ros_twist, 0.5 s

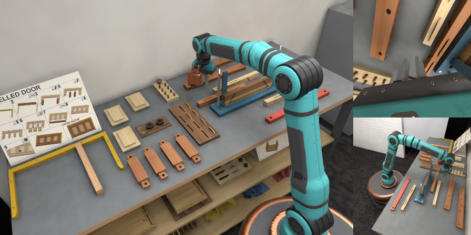R 799 113 80, 0 0 -100, -74 -68 1, 18. Base. Camera -309 616 915, 72 -22 -66, -35 -93 -8

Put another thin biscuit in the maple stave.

twist: {linear: {x: -0.092, y: 0.162, z: -0.025}, angular: {x: 0.01, y: 0.00, z: 1.25}}
gripper: {position: 0.018}
cmd_vel: {linear: {x: 0.000, y: 0.000}, angular: {z: 0.000}}
